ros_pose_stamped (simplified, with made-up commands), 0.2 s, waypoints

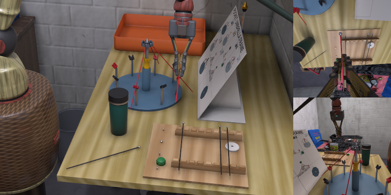R 626 140 1117, 1 -34 -94, 100 0 2, 1. Camera 651 -1213 1831, -9 85 -52, 99 12 2
pose: {position: {x: 0.6259, y: 0.1396, z: 1.1171}, orientation: {x: 0.698, y: 0.695, z: -0.116, w: 0.127}}
gripper: {position: 0.0015}

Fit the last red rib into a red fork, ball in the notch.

pose: {position: {x: 0.5998, y: 0.1705, z: 1.1342}, orientation: {x: 0.649, y: 0.741, z: -0.113, w: 0.131}}
gripper: {position: 0.0000}
